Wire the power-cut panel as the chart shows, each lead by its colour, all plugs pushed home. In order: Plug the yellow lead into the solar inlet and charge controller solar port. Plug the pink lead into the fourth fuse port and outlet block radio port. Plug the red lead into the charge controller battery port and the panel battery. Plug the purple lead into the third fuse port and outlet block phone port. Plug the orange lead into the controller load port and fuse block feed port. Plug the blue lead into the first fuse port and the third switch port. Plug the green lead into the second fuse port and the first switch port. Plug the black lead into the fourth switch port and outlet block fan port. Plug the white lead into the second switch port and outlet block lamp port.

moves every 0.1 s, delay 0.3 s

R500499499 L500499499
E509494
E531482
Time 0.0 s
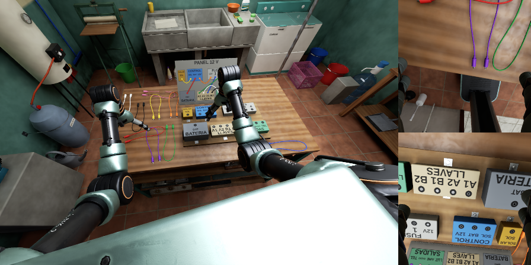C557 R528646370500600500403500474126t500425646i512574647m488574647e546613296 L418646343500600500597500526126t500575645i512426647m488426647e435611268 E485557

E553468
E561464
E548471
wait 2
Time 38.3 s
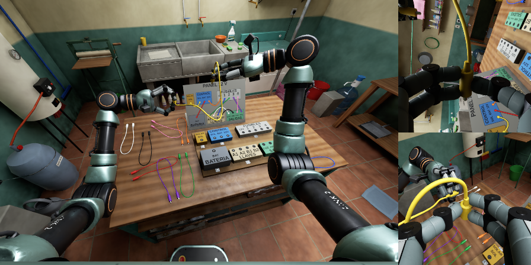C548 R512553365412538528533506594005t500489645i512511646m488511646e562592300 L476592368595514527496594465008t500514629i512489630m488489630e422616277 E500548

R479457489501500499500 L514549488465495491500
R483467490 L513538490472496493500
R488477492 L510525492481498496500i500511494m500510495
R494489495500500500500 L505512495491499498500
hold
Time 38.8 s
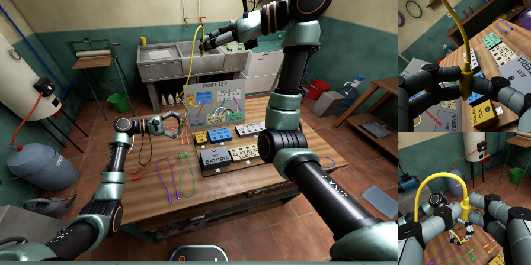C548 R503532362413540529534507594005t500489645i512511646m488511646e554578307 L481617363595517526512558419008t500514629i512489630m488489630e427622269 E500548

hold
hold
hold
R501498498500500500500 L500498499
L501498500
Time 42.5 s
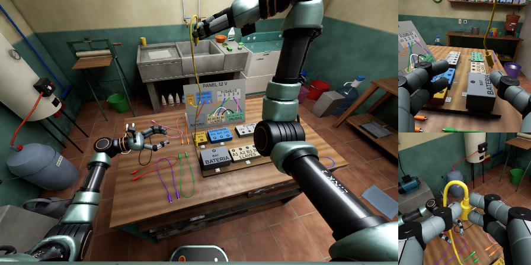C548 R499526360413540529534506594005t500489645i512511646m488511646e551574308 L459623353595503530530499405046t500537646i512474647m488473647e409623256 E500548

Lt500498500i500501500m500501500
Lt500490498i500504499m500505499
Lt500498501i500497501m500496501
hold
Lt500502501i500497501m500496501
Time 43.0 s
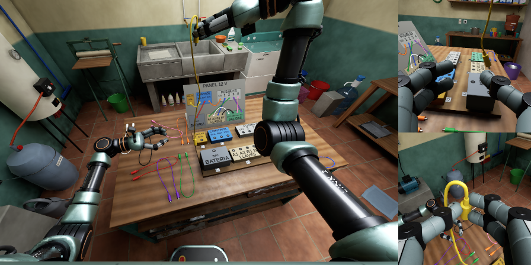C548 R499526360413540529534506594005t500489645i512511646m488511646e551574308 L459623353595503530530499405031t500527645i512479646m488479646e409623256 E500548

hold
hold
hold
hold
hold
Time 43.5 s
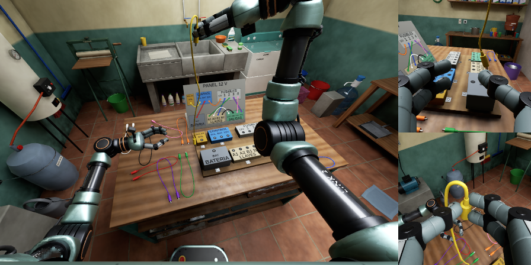C548 R499526360413540529534506594005t500489645i512511646m488511646e551574308 L459623353595503530530500405032t500525646i512477647m488476647e409623256 E500548

hold
hold
hold
hold
hold
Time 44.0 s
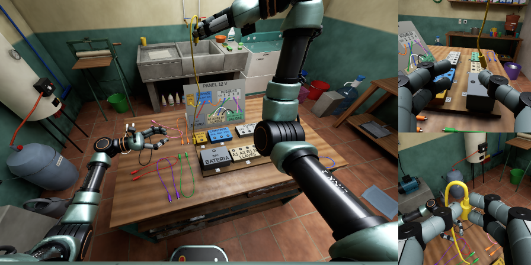C548 R499526360413540529534506594005t500489645i512511646m488511646e551574308 L459623353595503530530500405032t500525646i512477647m488476647e409623256 E500548

hold
hold
hold
hold
hold
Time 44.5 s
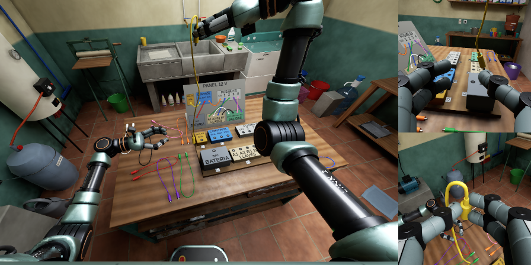C548 R499526360413540529534506594005t500489645i512511646m488511646e551574308 L459623353595503530530500405032t500525646i512477647m488476647e409623256 E500548

hold
hold
hold
hold
hold
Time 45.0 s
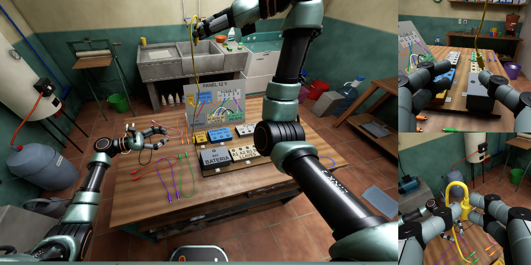C548 R499526360413540529534506594005t500489645i512511646m488511646e551574308 L459623353595503530530500405032t500525646i512477647m488476647e409623256 E500548

hold
hold
hold
hold
hold
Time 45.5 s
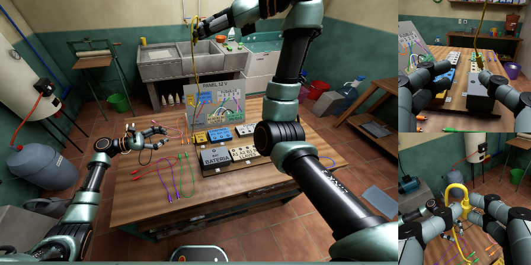C548 R499526360413540529534506594004t500489645i512511646m488510646e551574308 L459623353595503530530500405032t500525646i512477647m488476647e409623256 E500548

hold
hold
L510499498494502502500
L520499497488504505500
L529500498483505507500
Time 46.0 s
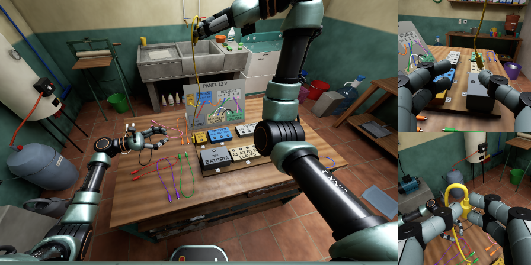C548 R499526360413540529534506594004t500489645i512511646m488510646e551574308 L459623353595503530530500405032t500525646i512477647m488476647e409623256 E500548

L534501499479505509500
L539502501477503511500
L539504503479500511500
L533504503486499507500
L523504502493500504500
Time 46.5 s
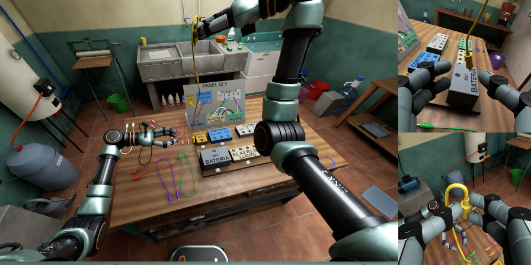C548 R499526360413541529534506594004t500489645i512511646m488510646e551574308 L474625353595524519525473407032t500525646i512476647m488476647e421624263 E500548

L511502500
L503500499
hold
hold
hold
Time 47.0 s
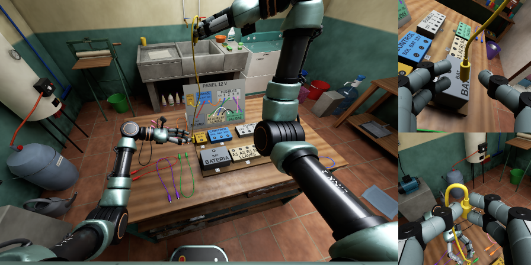C548 R499526360413540529534506594004t500489645i512511646m488510646e550574308 L485627354593534515528462412032t500525646i512476647m488476647e431624267 E500548

hold
hold
hold
hold
hold
hold
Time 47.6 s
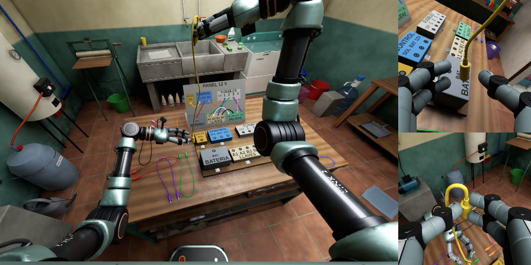C548 R499526360413540529534506594004t500489645i512511646m488510646e551574308 L485627354593533515528462412032t500525646i512476647m488476647e431624267 E500548

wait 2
L511502501499501503500t500497499i500502499m500502499
L520504504498502505500t500494499i500504499m500505499
L517502503t500495500i500505500m500505500
L506501500m500504500
Lt500497501i500503501m500504501
Lt500496500i500504500m500505500
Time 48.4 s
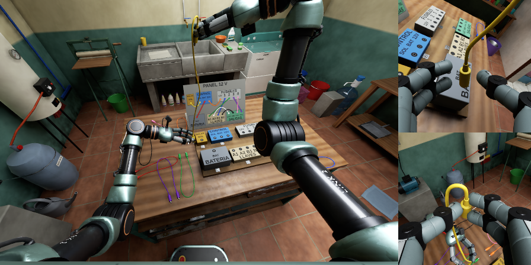C548 R499526360413540529534506594004t500489645i512511646m488510646e551574308 L490628355592537513528462412026t500522645i512479646m488478646e435623269 E500548

Lt500495500i500505500m500505500
Lt500495500i500505500m500506500
Lt500495500i500505500m500505500
Lt500495500i500505500m500505500
Lt500495500i500505500m500506500
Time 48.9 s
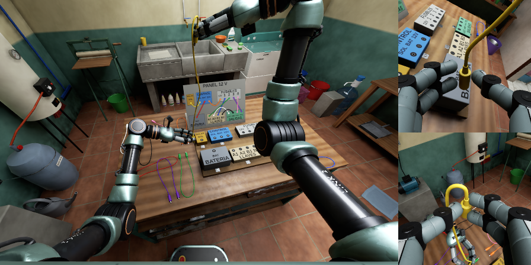C548 R499526360413540529534506594004t500489645i512511646m488510646e551574308 L490629355592538513528462412014t500516645i512484646m488485647e437623269 E500548

Lt500499499i500501499m500502499
Lt500495497i500503498m500504498
Lt500491495i500506497m500507496
Lt500488495i500508497m500508496
hold
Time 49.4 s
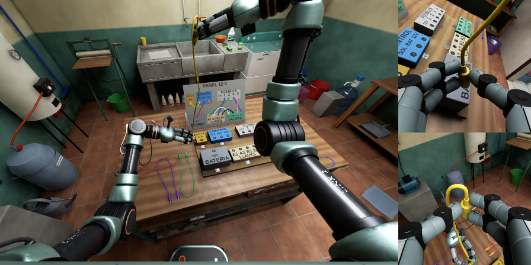C548 R499526360413540529534506594004t500489645i512511646m488510646e551574308 L490629355592538513528462412008t500513646i512488647m488488647e436623269 E500548

Lt500490496
hold
hold
hold
hold
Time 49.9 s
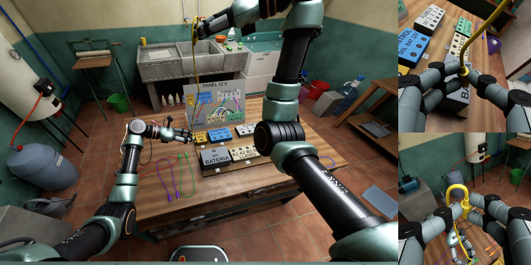C548 R499526360413540529534506594004t500489645i512511646m488510646e551574308 L490629355592538513528462412005t500511645i512488646m488490646e436623269 E500548

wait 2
R506513504t500512495i500490496m500492497 L498495507t500488495i500509497m500509497
R512528510t500517492i500486494m500488495 L495492515501500501500t500483492i500513495m500513495
R518544516500501501500i500485494m500487495 L495488523502499502500t500483491i500514494
R520554519500502501500t500517491m500487494 L496486528503498503500t500483491m500514494
R519557517501503501500 L498484529505497504500
R516559515502505500500 L501483529507495505500t500483492
R513560512502507499500 L504482528509493506500
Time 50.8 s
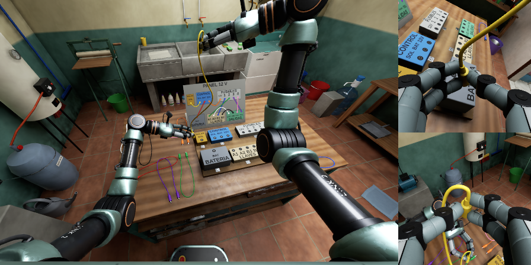C548 R504537364413540529534506594003t500491644i512512646m488510646e555582306 L489626361591539514529463411004t500510645i512488646m488491646e436620275 E500548

R510562511502507498500 L506481527511493508500
R508560510503508498500 L508481526513492508500
R507562509503510497500 L510479525514491508500
R506564506504511495500 L509478523515490509500
R505559503504511494500 L508477520515490508500
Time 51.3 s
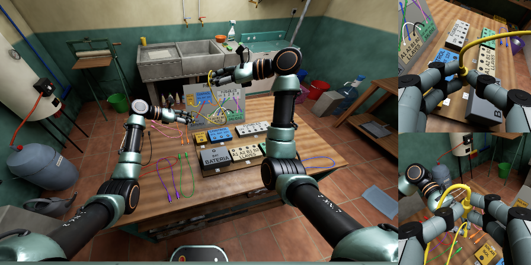C548 R512569373416540538543504590003t500491644i512512647m488510646e560602294 L489618377585545527540479411004t500510645i512488646m488491646e439613284 E500548

R504547500504510495500 L506481514512492506500
R502532499503508496500 L503486508508494504500
R501516499 L501492503505496502500
R499505499
hold
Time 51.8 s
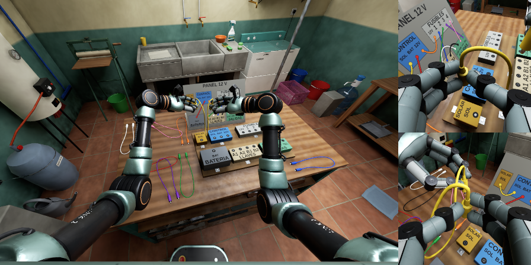C548 R515601377428542555559494581003t500491644i512512647m488510646e556618277 L493607390572546551554508416004t500510645i512488646m488491646e448610286 E500548

R500499499
hold
hold
R499498499
hold
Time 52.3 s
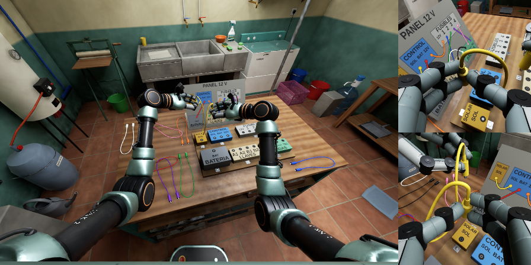C548 R516606377431543558561492578003t500491644i512512647m488510646e555620274 L494606391570545556557512419004t500510645i512488646m488491646e450611285 E500548

R499498499
hold
hold
hold
B500497502
